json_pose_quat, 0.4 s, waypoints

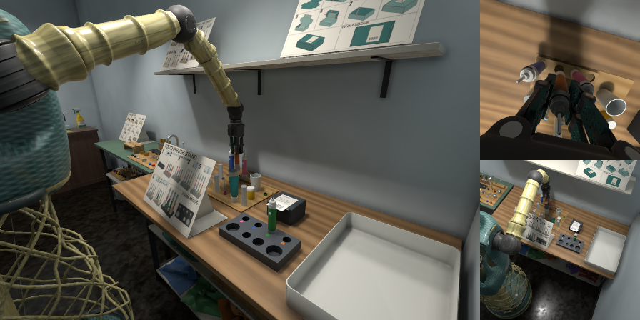R 916 -142 980, 1 0 -100, -11 -99 0, 25. Base. Camera 7 -945 1335, 72 62 -32, 65 -76 -2
{"arm": {"position": [0.916, -0.142, 0.980], "rotation": [0.000, 0.998, -0.055, 0.007], "gripper": 0.025}, "base": [0.000, 0.000, 0.000]}

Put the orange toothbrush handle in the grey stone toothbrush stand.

{"arm": {"position": [0.863, -0.200, 1.033], "rotation": [0.000, 0.998, -0.056, 0.004], "gripper": 0.000}}
